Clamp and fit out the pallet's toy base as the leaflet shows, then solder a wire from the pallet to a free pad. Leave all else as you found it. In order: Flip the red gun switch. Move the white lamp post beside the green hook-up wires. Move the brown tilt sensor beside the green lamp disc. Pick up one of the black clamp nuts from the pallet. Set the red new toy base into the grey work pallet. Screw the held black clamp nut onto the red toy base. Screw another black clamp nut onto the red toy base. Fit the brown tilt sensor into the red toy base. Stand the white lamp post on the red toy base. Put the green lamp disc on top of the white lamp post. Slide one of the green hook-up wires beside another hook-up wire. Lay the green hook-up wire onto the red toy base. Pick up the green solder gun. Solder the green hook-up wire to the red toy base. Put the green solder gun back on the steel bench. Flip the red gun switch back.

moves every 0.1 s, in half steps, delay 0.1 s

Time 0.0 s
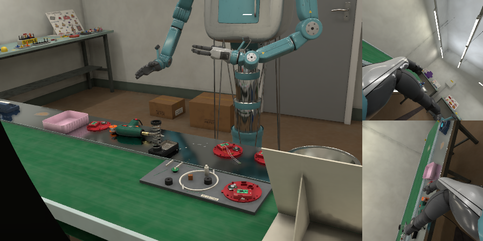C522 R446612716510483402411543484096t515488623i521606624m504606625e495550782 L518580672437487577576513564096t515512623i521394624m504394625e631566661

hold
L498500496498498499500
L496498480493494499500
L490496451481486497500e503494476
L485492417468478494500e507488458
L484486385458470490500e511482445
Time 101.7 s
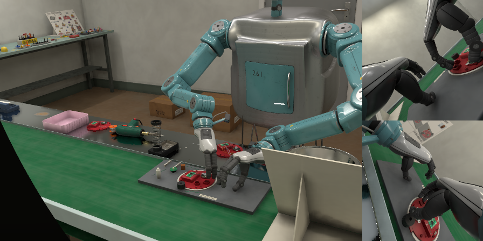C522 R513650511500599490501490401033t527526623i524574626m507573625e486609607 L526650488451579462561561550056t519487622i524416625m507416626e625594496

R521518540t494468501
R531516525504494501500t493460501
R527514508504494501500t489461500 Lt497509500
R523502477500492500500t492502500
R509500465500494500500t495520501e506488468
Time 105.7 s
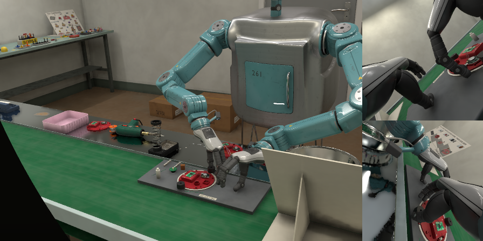C522 R518652518503600492537491408043t513515625i524574626m507573625e481605611 L525650488451579462561562549057t515489621i524416625m507416626e625594496

R523500467500492500500t494510498
R502498459t497514498 Lt497512500
R479498460500494500500t496515498
R464502477502494501500t496508498 Lt496513499
R463502497502494501500t504500501
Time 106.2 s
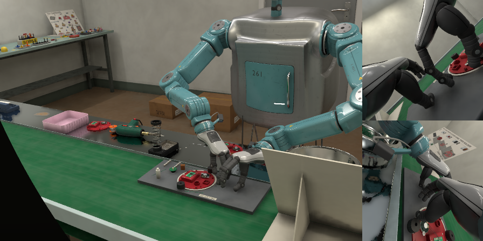C522 R520652510503600493542492410033t507525623i524574626m507573625e484604604 L525650488451579462561562550057t516489621i524416625m507416626e625594496

R468502515506494502500t507495501
R476502530507494504500t506492502e478486516 Lt496513500
R494506543509494505500t505491502
R510504549507494504500t505492501 Lt496514500
R515502534506496502500t507494501 Lt496513500
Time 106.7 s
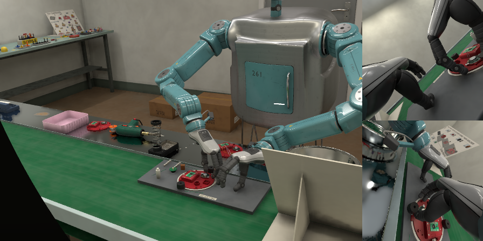C522 R514652517500600498547498412039t511521624i524573626m507575625e480601606 L525650488451579462561562550058t516490621i524416625m507416626e625594496

hold
Rt500502500
Rt498503500
hold
hold
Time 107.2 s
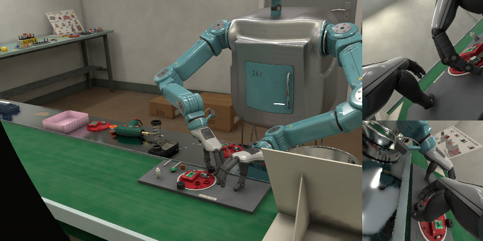C522 R515652520499600500548500412039t516519625i524573626m507573625e479601608 L525650488451579462561562550058t516490621i524416625m507416626e625594496

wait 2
Lt497513500
R501500498
hold
Lt497513499
R500500500
hold
R498500499 Lt497514500
R492500501
R486500501
R487500499
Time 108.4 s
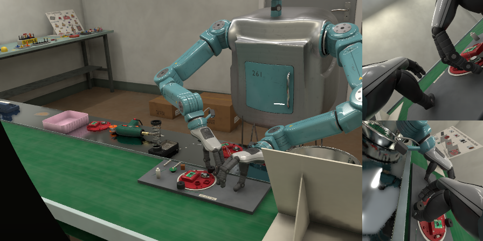C522 R515652521499600500548500412039t516520625i524573626m507573625e479601608 L525649488451579462561562549058t516490621i524416625m507416626e625594496

hold
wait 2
Rt500506500i500493500m500495501
R501502498m500495501
Ri500493500m500495500
Rt499505500i500493500m500494500
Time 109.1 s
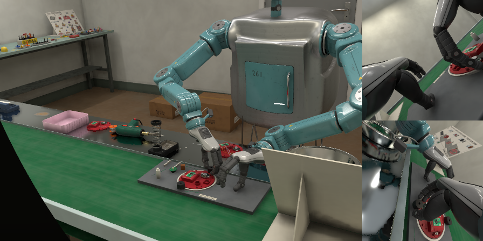C522 R513652520499600500548500412030t516524625i524569626m507570626e479600609 L525649488451579462561562549059t516490621i524416625m507416626e625594496

Rt499505500i500493500m500494500
Rt500505500i500493500m500494500
Rt500500499i500498499m500494499
Rm500494500
Rm500494500
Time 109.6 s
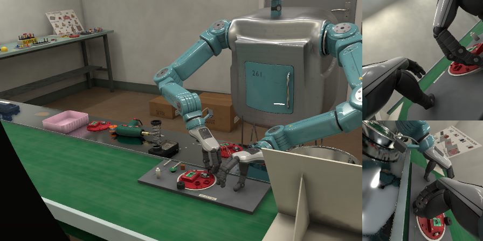C522 R514652520500600500548500412019t515528625i524563627m507561626e479600609 L525649488451579462561562549059t516490621i524416625m507416626e625594496

Rt500501500m500495500
Rt501507499i499495499m500498498
Rt501513497i499493498m499496497
Rt502518495i498490497m499493496
Rt501512497i499493498m499495498
hold
Ri499492498
R500500500501508498500t501512497m500496498
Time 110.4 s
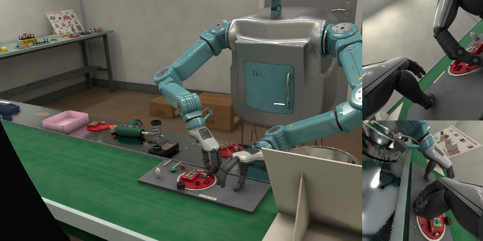C522 R514652520499600500548500412016t515529624i524562626m506557625e479601609 L525649488451579462561562549059t516490621i524416625m507416626e625594496

R500500500501520498500
R500500500500528500500i498492497m500495497
R500500500500532500500t502513496
R498500499500534500500
R498500499500534500500
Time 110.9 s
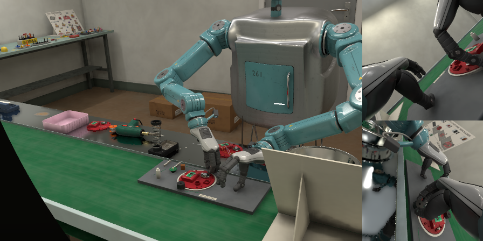C522 R514652520500600500531500405015t513529624i524561625m506558625e479602610 L525649488451579462561562549059t516490621i524416625m507416626e625594496

R498500499499534502500i499492498
R500500497500534500500t504515496m500493497
R500500497500534500500
R501500498500534500500t504516495i498491497
R501500498500534500500i498492497
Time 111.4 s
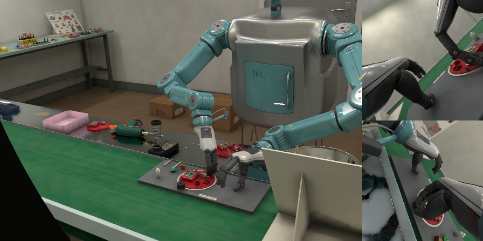C522 R513652521500600500500500400015t514529624i524561626m507557624e482607611 L525649488451579462561562549059t516490621i524416625m507416626e625594496

R503500497500534500500
R503500497500534500500e516508488
R503498497500532500500
R503498497500530500500
R503498497500528500500
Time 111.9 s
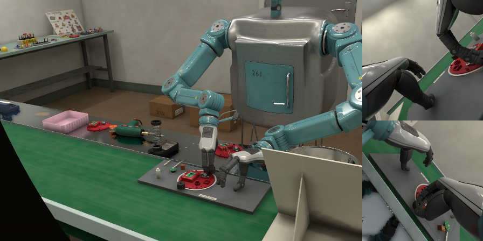C522 R513652521500600500468500405015t513529624i524560625m507557624e487610609 L525649488451579462561562549059t516490621i524416625m507416626e625594496

R503498497500518500500
hold
hold
R503498497500500500500t506517495
hold
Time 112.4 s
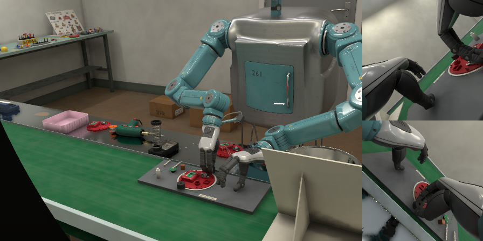C522 R513652521500600500455500411015t513529624i524560625m507557625e489612607 L525649488451579462561562549059t516490621i524416625m507416626e625594496

hold
hold
hold
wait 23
Rt506517495m499495498 Lt498514499
hold
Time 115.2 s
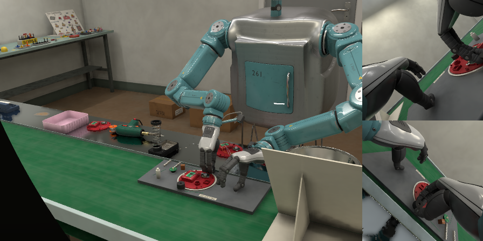C522 R513652521500600500455500411015t514529624i524561625m507557625e489612607 L525649488451579462561562549059t516490621i524416625m507416626e625594496

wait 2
Lt498512500
Lt497515500
Lt497512500
Lt497514500
Rt503508498i499496499m500498499
Rt500499500i500501500m500501500
hold
Rt500499500i500502500m500502500
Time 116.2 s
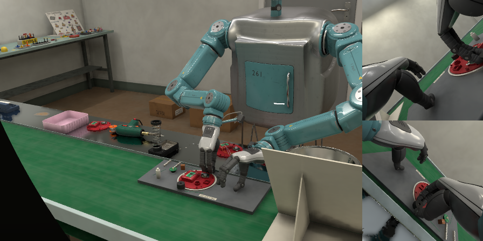C522 R513652521500600500455500411018t514527624i524562625m506558625e489612607 L525649488451579462561562549059t516490621i524416625m507416626e625594496

Rt501499500i500502500m500502500
Rt501497500i500504500m500504500
R500502497t501491500i500509500m500513500
Ri500509500m500513500
Rt500496500
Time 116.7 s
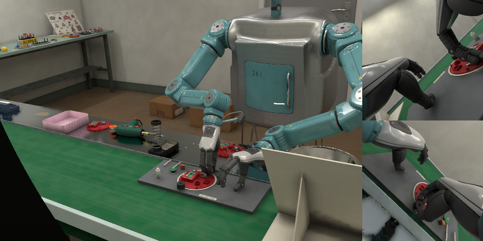C522 R514652520500600500455500410031t515521624i524568625m506566624e490612607 L525649488451579462561562550059t516490621i524416625m507416626e625594496

Rt500501500i500505500m501507501
Rm501507502
Rm501507502
R505504488499498502500i500501500m501508502
R514504469495492503500i500499500
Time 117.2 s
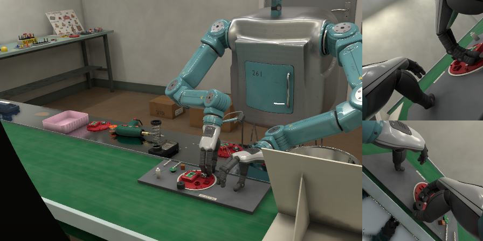C522 R514652520500600500455499410037t515520624i524574625m506570624e490612607 L525649488451579462561562549059t516490621i524416625m507416626e625594496

R512504460495488503500m500509502
R497504460493488502500m500508503
R480500472492490503500m500499500
R466500484493490502500t499504500m500496499
R462502501496490502500t497505500m500496499
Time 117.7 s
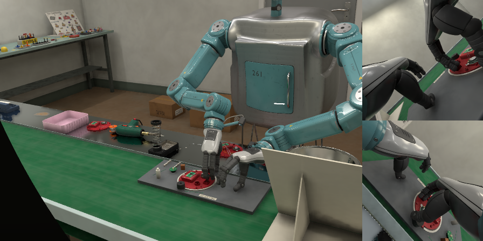C522 R514652512497600493464492407042t519517625i524573625m507577626e491611603 L525649488451579462561562550058t516490621i524416625m507416626e625594496

R461502517499490502500t493504499
R476504530502488501500t490499500
R497506537502488501500t490494500
R518506531500488500500t494491501
R531504519500488500500t498493501e494500510
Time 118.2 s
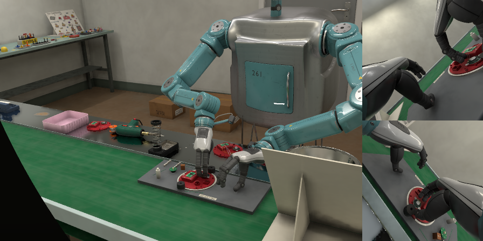C522 R509651517497600491473491404034t512524624i524573625m507574625e486610610 L525649488451579462561562549058t516490621i524416625m507416626e625594496

R537504503501488498500t501494501
R534502485501488498500t503497500
R524500473501490498500t505500500
R509498465500490500500t505503500
R491498465500490500500t505506500
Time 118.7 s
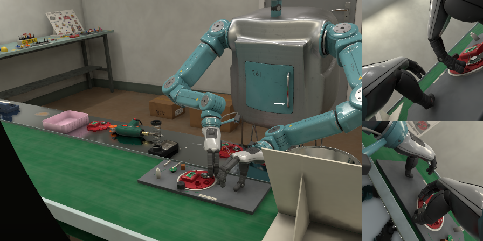C522 R517652515499600492483492402046t512512624i524573625m507573625e486610608 L525649488451579462561562549058t516490621i524416625m507416626e625594496

R474500472500490500500t502509500
R462500488499490502500t499511499
R458500506499490502500t494509499
R462500522499488502500t492506500
R480504535502488501500t490497501
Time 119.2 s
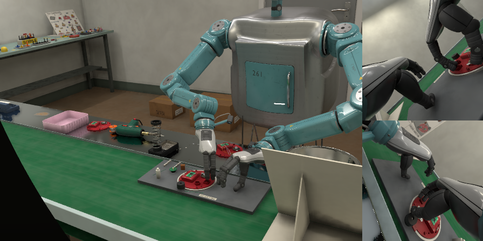C522 R511651512500600491493491401029t521529623i524573625m507573625e485607607 L525649487451579462561562550059t517490621i524416625m507416626e625594496

R505506537502488501500t492492501
R527506529501488498500t495489501
R538504515501488498500t499489501
R542502494500490500500t503491501
R534500477500490500500t505495501
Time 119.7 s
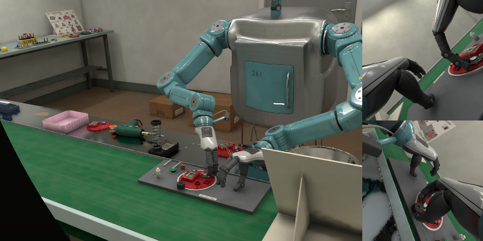C522 R515652519500600491503491400039t509519624i524573625m507573625e481607613 L525649488451579462561562549058t516490621i524416625m507416626e625594496

R518500465500490500500t505500501
R498498463500488500500t504504500e502480470
R478500467500488500500t502507500
R463500481500490500500t499508500
R455502500500490500500t494507499
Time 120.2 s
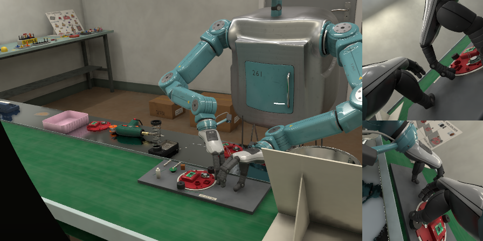C522 R518652511501600491513491401041t523517625i524573625m507573625e484604605 L525649488451578462561562550058t516490621i524416625m507416626e625594496

R459502520500490500500t491503500
R474506536502488501500t490496500
R497508540502488501500t494492501
R519504536500490500500t498492501
R533500521500490500500t500494500
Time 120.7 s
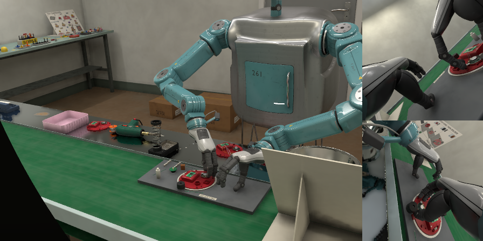C522 R512652517502600491523491403035t511523624i524573625m507573625e479602611 L525649488451579462561562549058t516490621i524416625m507416626e625594496

R540502503500488500500t502496500
R536502484500488500500t503499500
R524500470500490500500t503501500
R506498463500490500500t503504500
R485500463500490500500t501506500
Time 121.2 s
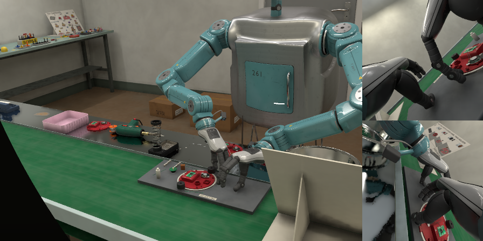C522 R521652515503600492532491406044t516515625i524573625m507573625e481603608 L525649488451579462561562549058t516490621i524416625m507416626e625594496

R468500472500490500500t498508500
R457502489503490503500t493506499
R457506510506488502500t491500500
R468508528509488502500t493496500
R487506542510490504500t497494501e479486521
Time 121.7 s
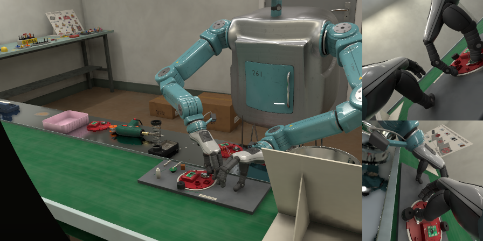C522 R514651513503600494542494409031t514527623i524573625m507573625e480599604 L525649488451579462561562550058t516490621i524416625m507416626e625594496

R505504549509490505500t499494501
R510500538506492502500t501496501
R513502522t503498500
hold
hold
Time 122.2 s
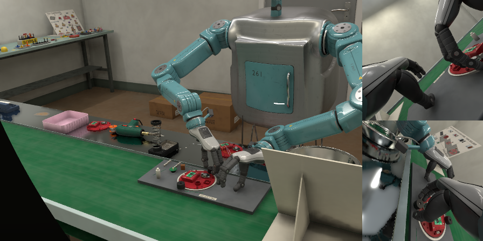C522 R514652521500600500548500412038t514520624i524573625m507573625e476597609 L525649488451579462561562549058t516490621i524416625m507416626e625594496

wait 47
Lt498514499
hold
hold
hold
hold
Lt498512500
Lt497514500
hold
Lt497514499
Rt500505500i500496500m500495500
hold
Ri500495500m500495500 Lt497514500
